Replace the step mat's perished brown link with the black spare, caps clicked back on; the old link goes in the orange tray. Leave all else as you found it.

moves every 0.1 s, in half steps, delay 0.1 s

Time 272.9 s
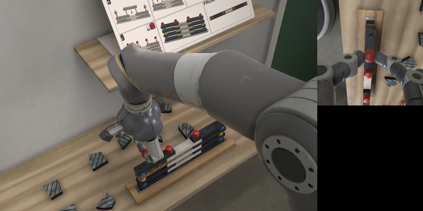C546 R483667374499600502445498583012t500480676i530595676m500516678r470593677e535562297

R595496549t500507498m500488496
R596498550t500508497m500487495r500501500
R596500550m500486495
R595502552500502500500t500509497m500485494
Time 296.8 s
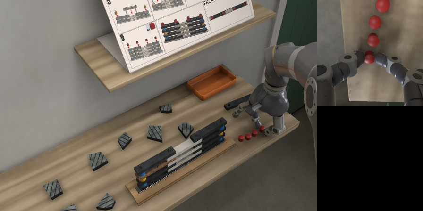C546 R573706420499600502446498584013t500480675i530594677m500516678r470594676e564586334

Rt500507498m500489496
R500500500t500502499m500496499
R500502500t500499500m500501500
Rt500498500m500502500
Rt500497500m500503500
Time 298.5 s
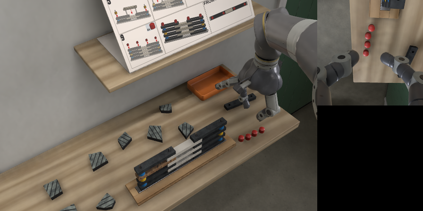C546 R557674412499600503446497584035t500470676i530624657m500528678r470622659e558571319

R404482453
R402490452
R404496453
R404498453
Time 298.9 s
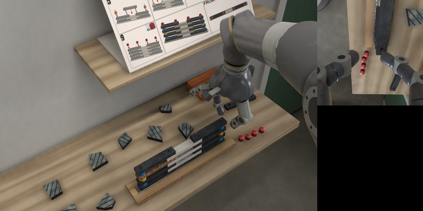C546 R536671402499600502446498584035t500470676i530625657m500528678r470622659e551566310

R402500452
R402500452
R404502450
R402502452
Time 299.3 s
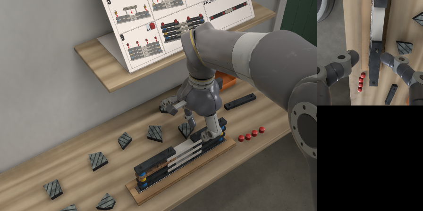C546 R514671391499600502446498584035t500470676i530625657m500528678r470622659e545563304

R402502452
R406504454
R419510460
R436514467e471504493
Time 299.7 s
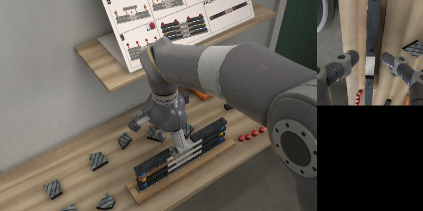C546 R492672380499600502446498584035t500470676i530625657m500528678r470622659e539563300

R465518481
R487522494
R499516502
hold
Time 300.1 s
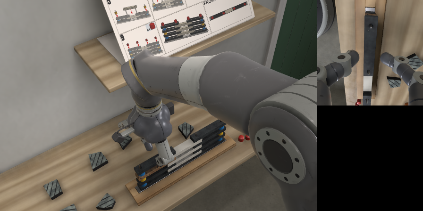C546 R486676377499600502446498584035t500470676i530625657m500528678r470622659e534564300

hold
hold
R501516498t500504500m500495500r500502498
R501530498
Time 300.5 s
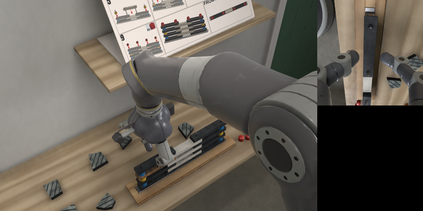C546 R486676377499600502446498584034t500470676i530625657m500528678r470622659e534564301

R500528500t500504500m500494500
R500518500t500504500m500494500r500503497
R501508498t500504500m500494500
R500502500t500504500m500494500
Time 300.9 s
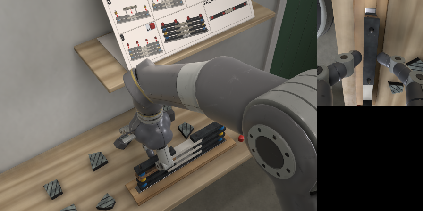C546 R486682376499600502446498584023t500475676i530625657m500521678r470621660e533565302

Rt500504500m500500499
Rt500501500m500497499
R500496500t500511496i500496503m500481492r500502498
R500488500t500521491i500493506m500464482r500498501
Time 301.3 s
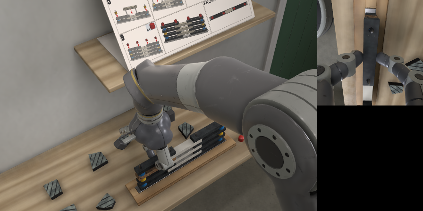C546 R486682376499600502446498584019t500477676i530625657m500519678r470621660e533565302

R500474500t500529485i500493506m500455473r500495504
R501466498t500529486i500492506m500457474r500493505
R501468498i500492506m500457474r500495504
R500478500i500492506m500456474r500497502
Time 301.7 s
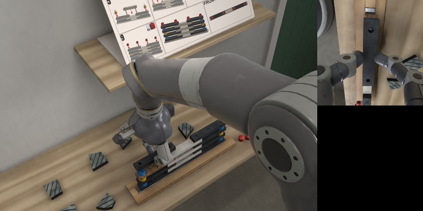C546 R486676376499600502445498584015t500479675i530616664m500517678r470611668e534564301

R501488503i500492505r500499500
Ri500492505
Ri500492505r500501499
Ri500492505
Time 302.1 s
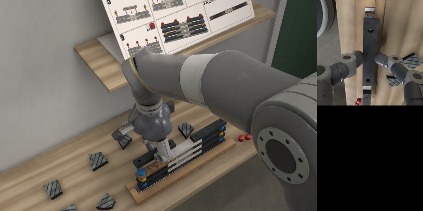C546 R486674377499600502446498584015t500479675i530606671m500517678r470603673e535563300

R500496500i500492504
R507480504500496500500i500496502
R520462513500494500500i500497501
R545464533500492500500i500497501
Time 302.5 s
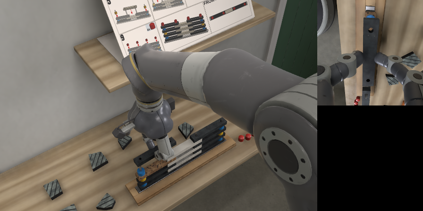C546 R487671378499600502444498583015t500479675i530598675m500517678r470603673e535563299

R568476550500490500500
R581488559500488500500
R586496562500486500500
R586500562500488500500
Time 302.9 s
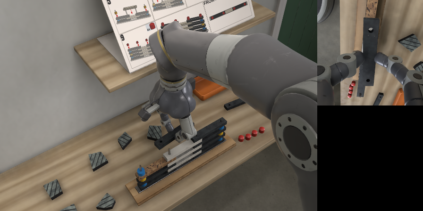C546 R502666389499600502437498578015t500479675i530595676m500517678r470603673e540563302

R586502562498488499500
R586500562500488500500
R585500564500488500500
R586498562501488498500
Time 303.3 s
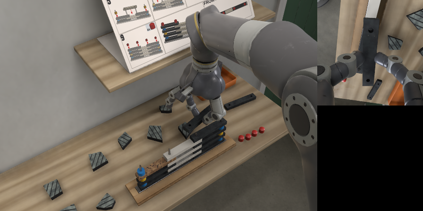C546 R521666403498600501430498571015t500479675i530595676m500517678r470603673e545566310

R584502561501486498500
R584504561500486500500
R583512563502488501500
R576534556503488499500
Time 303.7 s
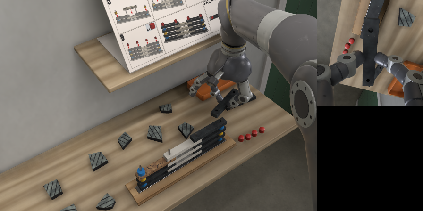C546 R540667417498600501422498563015t500479675i530595676m500517678r470603673e552572320

R565558546501488498500
R549578538501488498500
R536592529503488499500
R523600516502486501500
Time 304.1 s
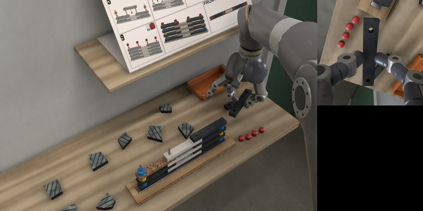C546 R554681427499600500417499555015t500479675i530595676m500517678r470603673e557582331

R512600508502486501500
R505586503503490499500
R500564500
R498538499501498498500
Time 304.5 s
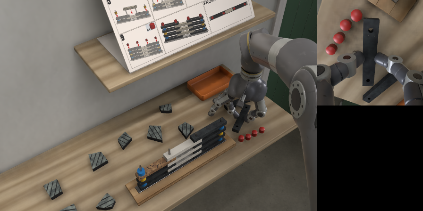C546 R556702429498600501412498548015t500479675i530595676m500517678r470603674e560591338

R500518500
R500506500
R500502500502500501500
hold
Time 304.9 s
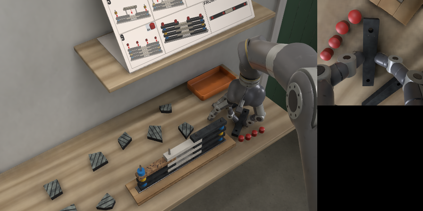C546 R556706429499600501412499547015t500479675i530595676m500517678r470603674e560593339

hold
Rt500522490m500466482r500504497
R500502500t500508497m500487495r500502499
Rt500499500m500501500r500501500
Rt500498500m500502500
R500498500t500497500m500502500
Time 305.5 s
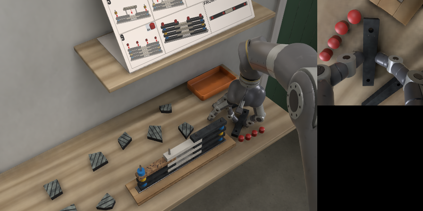C546 R556706429498600501412498547017t500478675i530595676m500518678r470603674e560593339

R501496498t500496500m500503500r500499500
R500484500t500492500i500514492m500508499r500511493
R498468499t500494501i500517491m500507500r500514491
R497448498500506500500t500497501i500517490r500513491
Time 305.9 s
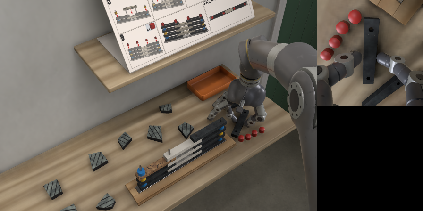C546 R556704429498600501412498547026t500473675i530597675m500522678r470604673e560592339

R494430494499514502500i500515490r500508494
R486416488497520501500i500513490r500508493
R476410479498522499500i500510492r500508493
R459418468500524500500i500506495r500505496
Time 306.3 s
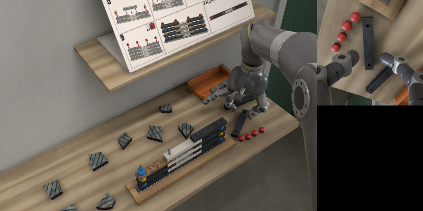C546 R555690427498600501417498555034t500470676i530619662m500527678r470619662e559586334

R448430456500526500500
R439448447498524499500r500505496
R429464441497524501500
R426478438497524501500
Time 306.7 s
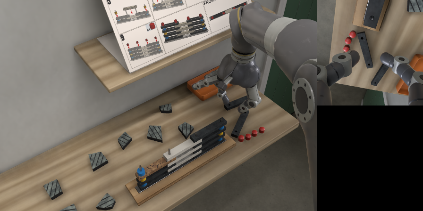C546 R544674418499600502429497570034t500470676i530625657m500527678r470623658e553575323

R427488439498524499500
R440506450500520500500r500502498
R455520463499514502500
R477526480497508501500
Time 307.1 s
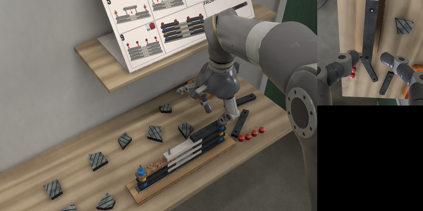C546 R528672405499600503442497582034t500470676i530625657m500527678r470623659e547568313

R492524494
R500514500
hold
hold
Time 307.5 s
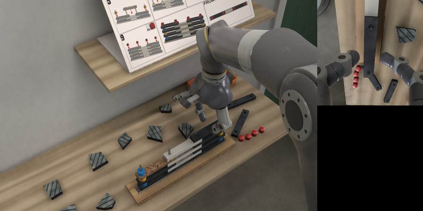C546 R525676403499600501446498584034t500470676i530625657m500527678r470623659e546568313

R500500500
R500504500t500504500m500496500r500502498
R500516500t500505500m500495500
R500528500t500505500m500495500
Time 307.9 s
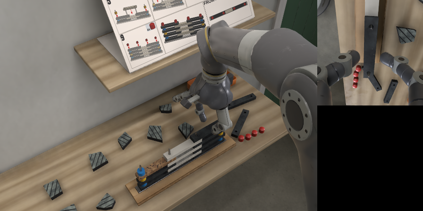C546 R525677403499600501445498584031t500472676i530625657m500526678r470623659e546568313

R500528500t500505500m500495500
R500520500t500505500m500495500
Rt500505500m500495500
R500502500t500501500m500499500
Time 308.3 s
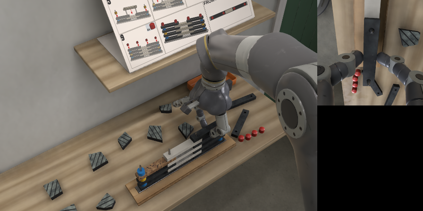C546 R525682402499600501445499584020t500477676i530625657m500520678r470622659e545570315

Rt500510496i500498502m500483493r500501499
R500500500t500521490i500494505m500467483r500497502
R500494500t500530485i500493506m500456474r500494505
R500486500i500492506r500492506
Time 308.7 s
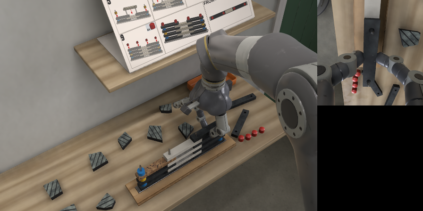C546 R525682402499600501445498584016t500479675i530621660m500518677r470618663e545570315

R500476500i500492506r500494504
R500468500i500492506r500496503
R500468500i500492505r500499501
R500476500i500492505
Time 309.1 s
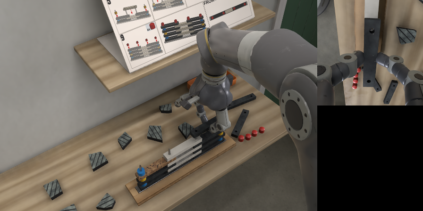C546 R525677403499600502445498584015t500480675i530612667m500518677r470607671e546568313

R500488500i500492505
Ri500492505
Ri500492504r500499500
hold
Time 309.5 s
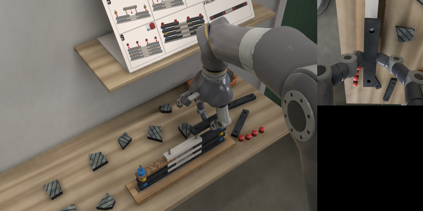C546 R525674402499600501445498584015t500480675i530602673m500518677r470608670e546568312

R502496501
R508480506500496500500i500496502r500495503
R517464514500490500500r500493504
R540464534500486500500
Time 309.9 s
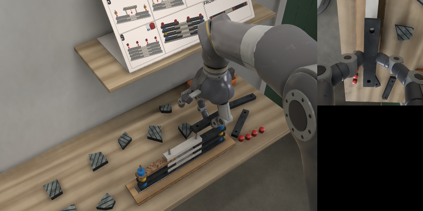C546 R527671403499600502443498582015t500480675i530597676m500518677r470605672e547567312

R564476552500482500500
R578492564500478500500
R578506564500478500500r500498501
R573528561500478500500
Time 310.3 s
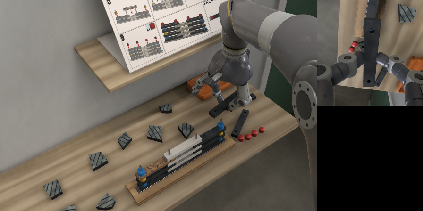C546 R541667415499600501432498573015t500480675i530595677m500518677r470600674e551571318

R567550554500478500500
R552572542502478501500
R537586532503478499500
R523594520503478499500e507538533
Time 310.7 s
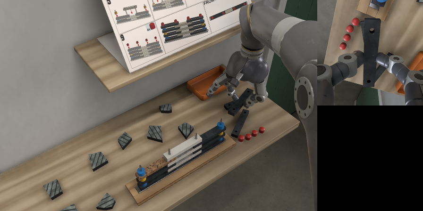C546 R554680426498600500420498560015t500480675i530595677m500518677r470599675e558581330

R512598511503480499500
R507584504501486498500
R502562501501490498500
R500538500
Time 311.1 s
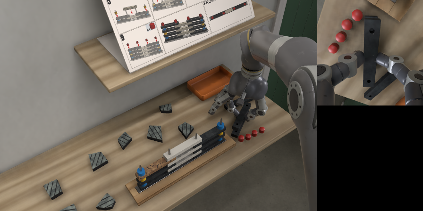C546 R557700429499600500413499549015t500480675i530595677m500518677r470599675e559590337

R498518499502498501500
R498506499
hold
hold
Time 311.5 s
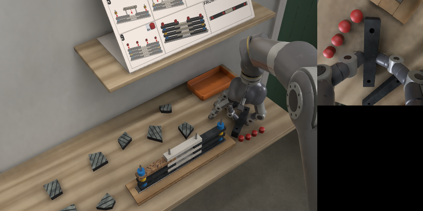C546 R557704428498600501412498547015t500480675i530595677m500518677r470599675e560592339

hold
R500500500t500521491m500466483r500499500
R500502500t500507498m500488496
Rt500499500m500501500r500501500
Rt500498500m500502500r500501500
Rt500497500m500503500
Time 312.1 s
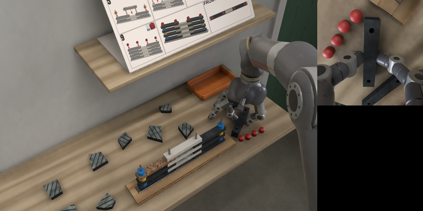C546 R557704429498600501412498547017t500479675i530595677m500519678r470598675e560592339

R500498500t500496500m500503500
R500484500t500493500i500515492m500507500r500512493
R498468499i500522487m500506500r500519488
R497446498500506500500i500522486r500518488
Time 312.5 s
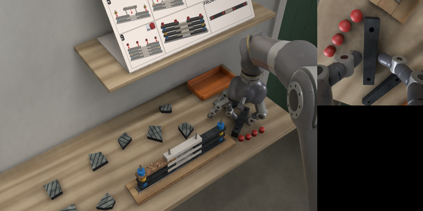C546 R557701429498600501412498547028t500473675i530602673m500525678r470605672e560591338

R493428493500510500500i500515489r500514489
R481416485500514500500i500510492r500506495
R467414473500518500500i500507494r500505496
R451426462498518499500r500505496
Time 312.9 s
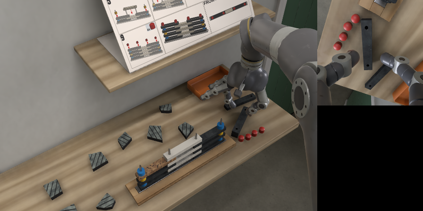C546 R553685426498600502416497555034t500470675i530621660m500528678r470619662e558584333

R437440453498518499500r500505496
R427456447498518499500
R424470442498518499500
R420482439497518501500
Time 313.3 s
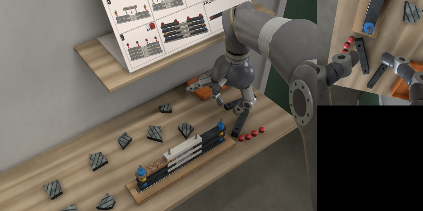C546 R539673415499600502425498566034t500470675i530624657m500528678r470624658e552574322

R420490439499518502500
R420494439500518500500
R419498438498518499500
R419504438497518501500
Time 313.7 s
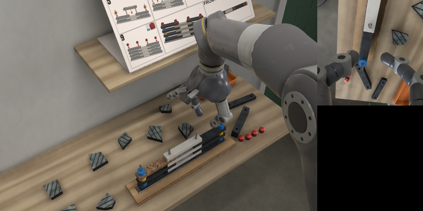C546 R521671401499600502436498576034t500470675i530624657m500528678r470624657e546567311

R424510442499518502500
R444524458500512500500
R466540475500506500500
R487540491
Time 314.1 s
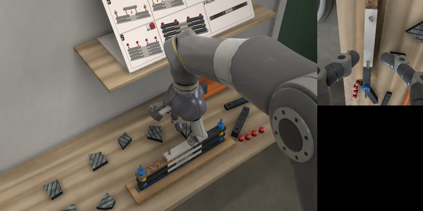C546 R507675390500600502445498583034t500470675i530624657m500528678r470624657e541565305

R498528496
R501514498
hold
hold
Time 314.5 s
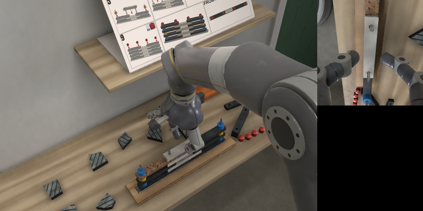C546 R505680389499600502445498584034t500470675i530624657m500528678r470624657e539566307

hold
R500516500t500504500m500496500
R502530501
R502530501m500496500
R500518500t500504500m500496500
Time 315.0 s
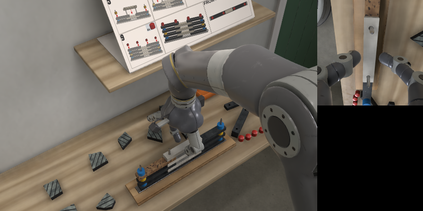C546 R506684390499600502445498584028t500473675i530624657m500525678r470624657e539567308

R498508499m500496500
R500502500t500503501m500496501
Rt500503500m500496500
Rt500504500m500495500
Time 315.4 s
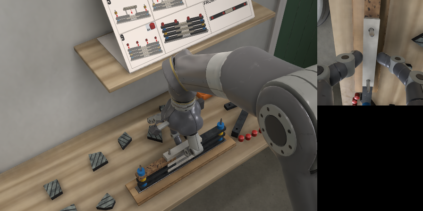C546 R506686390499600502445498584021t500476676i530624657m500521678r470624657e538567309

R500492500t500499500m500498500
R500482500t500510496i500497503m500483493r500497502
R500466500t500521491i500493506m500467483r500494505
R500454500t500530485i500493506m500456473r500493506
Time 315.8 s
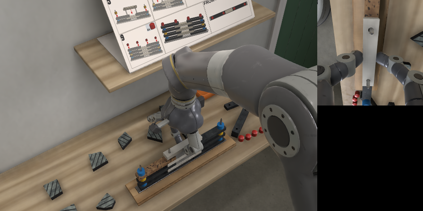C546 R506683390499600502445498583017t500477675i530623658m500518678r470623659e539567308

R500454500t500529486i500492506m500458475r500492506
R500466500i500492506r500492506
R500484500i500492506r500492506
Ri500492505r500492505
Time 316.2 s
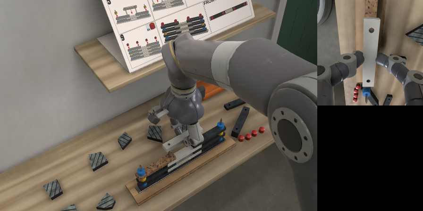C546 R506675390499600502445498583015t500479674i530614666m500517677r470614666e540565305

Ri500492505r500492505
Ri500492505r500492505
R502496501i500492505r500492505
R507480504500498500500i500493504r500492504
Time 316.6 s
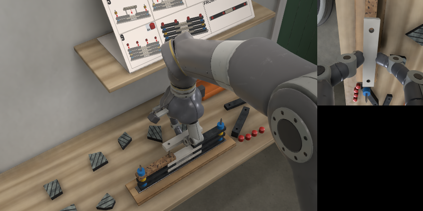C546 R506674390499600502445498583015t500479674i530604672m500517677r470604672e540564305

R518464512500494500500
R542464531500490500500
R563474549500486500500i500498500r500497501
R576488558498484499500
